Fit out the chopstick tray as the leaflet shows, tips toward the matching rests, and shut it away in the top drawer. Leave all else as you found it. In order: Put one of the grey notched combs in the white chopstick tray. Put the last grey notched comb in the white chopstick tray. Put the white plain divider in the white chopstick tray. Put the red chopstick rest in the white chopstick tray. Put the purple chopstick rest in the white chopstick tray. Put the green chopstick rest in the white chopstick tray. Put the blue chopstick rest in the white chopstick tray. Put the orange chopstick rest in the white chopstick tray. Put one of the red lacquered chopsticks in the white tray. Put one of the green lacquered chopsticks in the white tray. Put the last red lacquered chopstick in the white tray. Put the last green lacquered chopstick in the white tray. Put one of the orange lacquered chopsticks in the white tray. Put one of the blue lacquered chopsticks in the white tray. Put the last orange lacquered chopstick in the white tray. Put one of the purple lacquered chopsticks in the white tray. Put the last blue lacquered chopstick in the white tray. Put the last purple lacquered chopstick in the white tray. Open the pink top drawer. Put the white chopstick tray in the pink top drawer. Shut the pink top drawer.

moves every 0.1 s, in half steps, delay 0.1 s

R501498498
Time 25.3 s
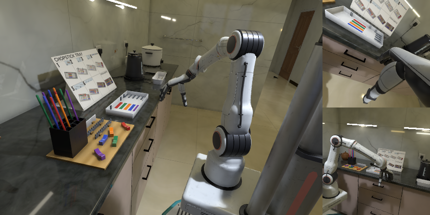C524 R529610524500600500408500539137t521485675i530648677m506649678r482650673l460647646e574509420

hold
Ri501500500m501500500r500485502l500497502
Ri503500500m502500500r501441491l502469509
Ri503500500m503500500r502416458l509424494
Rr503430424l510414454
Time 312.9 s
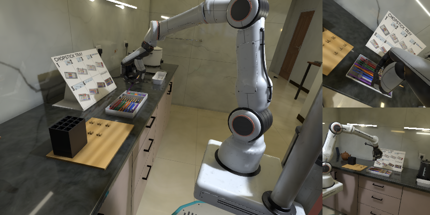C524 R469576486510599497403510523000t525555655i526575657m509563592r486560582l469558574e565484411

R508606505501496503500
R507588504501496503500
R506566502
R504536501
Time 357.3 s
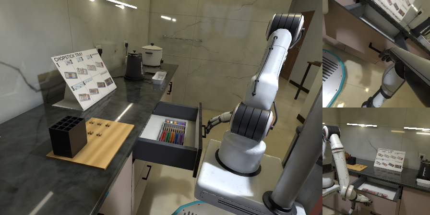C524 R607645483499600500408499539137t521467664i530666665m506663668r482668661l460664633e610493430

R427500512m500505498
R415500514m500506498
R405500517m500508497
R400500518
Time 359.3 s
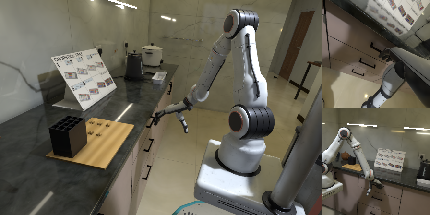C524 R527645498500600500408500539137t521466664i530666665m508670666r482668661l460664633e572493437

Rm498498500
Rm499498500
R503498499
hold
hold
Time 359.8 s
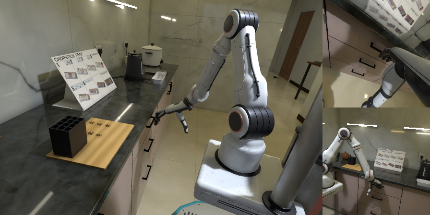C524 R527645498500600500408500539137t521466664i530666665m506667666r482668661l460664633e572493437

hold
R498498499
R496498499
R496498499
R496500499
R496500499
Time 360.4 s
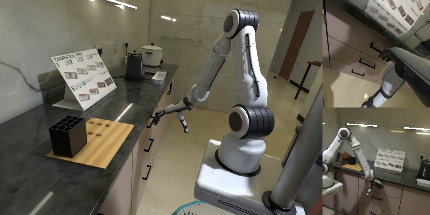C524 R526644498500600500408500539137t521466664i530666665m506667666r482668661l460664633e572493437

R496498499
R494500501
R493500500m500502500
R501500498500500500500
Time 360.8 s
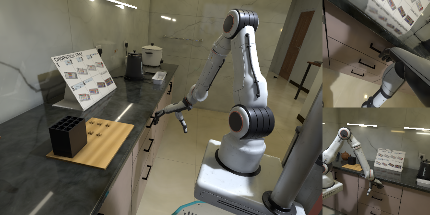C524 R525644498499600500408499539137t521466664i530666665m506664667r482668661l460664633e572493437

Rm499505499
hold
hold
R498500499
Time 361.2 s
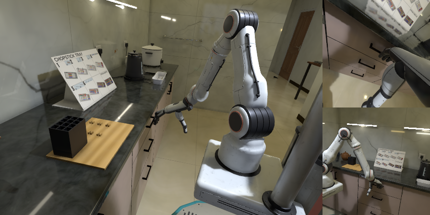C524 R526644498499600500408499539137t521467664i530666665m506667667r482668661l460664633e572493437

hold
R501500498
R517496497499500497500m501501499
R536488492
R554482487
R565480485
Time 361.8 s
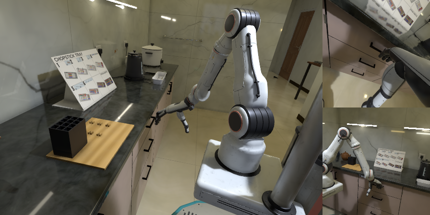C524 R529643498499600500408499539137t521467664i530666665m506667666r482668661l460664633e574492436

R566480486
R565480488m500499501
R558484488
R547486490
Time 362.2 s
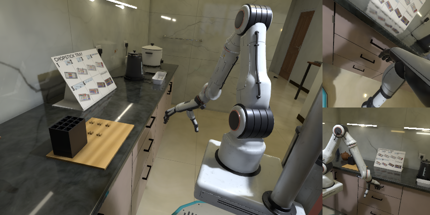C524 R543639495499600501408499539137t521467664i530666665m506667666r482668661l460664633e581488430

R529494493
R509498497
hold
hold
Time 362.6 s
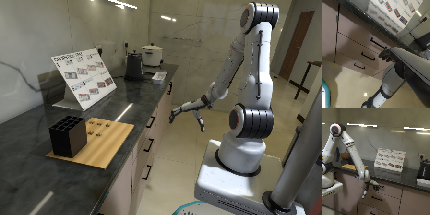C524 R550637493499600500408499539137t521466664i530666665m506666667r482668661l460664633e583487428

hold
hold
hold
hold
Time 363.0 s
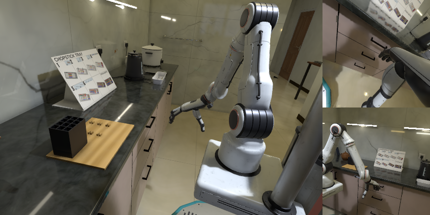C524 R550637493500600500408500539137t521466664i530666665m506666667r482668661l460664633e583487428

hold
hold
hold
hold
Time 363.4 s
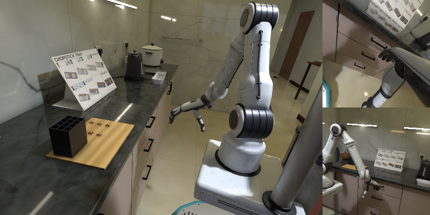C524 R550637493500600500408500539137t521466664i530666665m506666667r482668661l460664633e583487428

hold
hold
hold
hold
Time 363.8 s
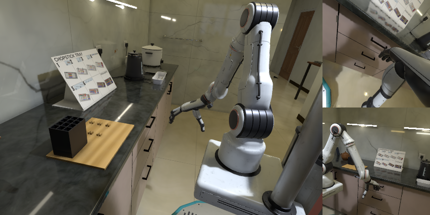C524 R550637493500600500408500539137t521466664i530666665m506666667r482668661l460664633e583487428

done
